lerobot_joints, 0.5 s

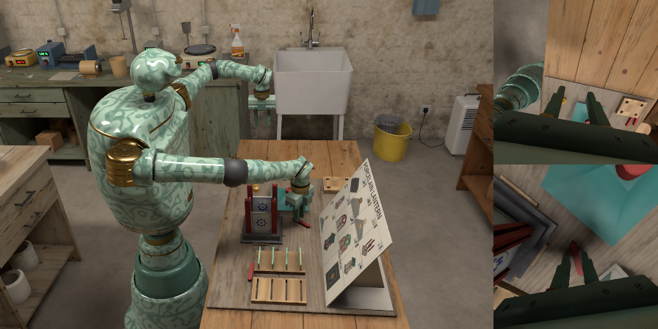R joints 87 -12 -115 38 126 -82 107, 550 33 864, 0 -1 -100, 56 83 -1, 21. L joints 109 81 -95 120 134 -117 -8, 374 388 1067, 0 0 -100, 100 7 0, 40. Torso joints 353. Base. Camera 581 -1159 1839, -15 83 -53, 99 15 -4
{"right_j1.pos": 86.5, "right_j2.pos": -11.6, "right_j3.pos": -114.5, "right_j4.pos": 38.0, "right_j5.pos": 125.5, "right_j6.pos": -81.8, "right_j7.pos": 106.9, "right_grip.pos": 19, "left_j1.pos": 108.8, "left_j2.pos": 81.2, "left_j3.pos": -95.3, "left_j4.pos": 120.4, "left_j5.pos": 134.4, "left_j6.pos": -117.3, "left_j7.pos": -7.6, "left_grip.pos": 37, "t1.pos": 353.1, "forward.pos": 0.0, "left.pos": 0.0, "turn_left.pos": 0.0}

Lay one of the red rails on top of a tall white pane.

{"right_j1.pos": 83.7, "right_j2.pos": -13.1, "right_j3.pos": -114.5, "right_j4.pos": 33.9, "right_j5.pos": 124.1, "right_j6.pos": -80.7, "right_j7.pos": 104.6, "right_grip.pos": 20, "left_j1.pos": 108.8, "left_j2.pos": 81.2, "left_j3.pos": -95.3, "left_j4.pos": 120.4, "left_j5.pos": 134.4, "left_j6.pos": -117.3, "left_j7.pos": -7.6, "left_grip.pos": 37, "t1.pos": 353.1, "forward.pos": 0.0, "left.pos": 0.0, "turn_left.pos": 0.0}
